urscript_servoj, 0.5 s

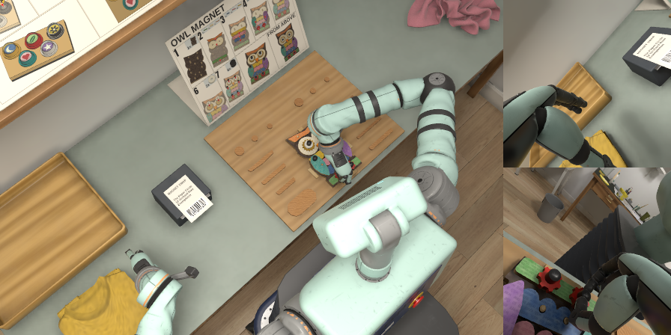R joints 61 72 -64 123 146 -108 -70, 297 -227 27, -3 0 -100, -97 25 3, 3, tips 16 27 90, 15 48 91, 5 37 53. L joints -7 96 31 137 100 -83 76, 401 335 190, -1 0 -100, -100 0 1, 81, tips 13 10 103, 18 -89 104, 3 -90 105. Torso joints 190. Base. Camera 76 344 1431, 27 -27 -93, -67 -74 2
servoj([1.0590, 1.2535, -1.1218, 2.1547, 2.5555, -1.8787, -1.2154]) # right
rq_move(244) # right
set_thumb([0.016, 0.027, 0.090]) # right
set_index([0.015, 0.048, 0.091]) # right
set_middle([0.005, 0.037, 0.053]) # right
servoj([-0.1289, 1.6748, 0.5460, 2.3894, 1.7407, -1.4515, 1.3253]) # left
rq_move(0) # left
set_thumb([0.013, 0.010, 0.103]) # left
set_index([0.018, -0.089, 0.104]) # left
set_middle([0.003, -0.090, 0.105]) # left
set_torso([0.190])
set_base([0.000, 0.000, 0.0000])

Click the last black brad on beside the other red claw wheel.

servoj([1.0668, 1.2618, -1.1200, 2.1635, 2.5668, -1.8810, -1.2106]) # right
rq_move(255) # right
set_thumb([0.017, 0.046, 0.079]) # right
set_index([0.019, 0.032, 0.080]) # right
set_middle([0.005, 0.037, 0.054]) # right
servoj([-0.1307, 1.6703, 0.5523, 2.3915, 1.7435, -1.4572, 1.3259]) # left
set_base([0.000, 0.000, -0.0004])
